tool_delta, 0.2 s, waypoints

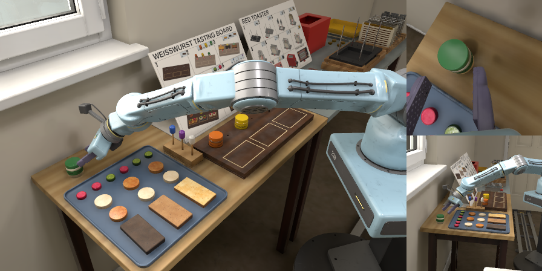R -320 580 758, -76 65 3, 5 1 100, 53. Camera 647, 0 57 82, 100 0 0

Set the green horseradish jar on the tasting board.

R501500510500501497500
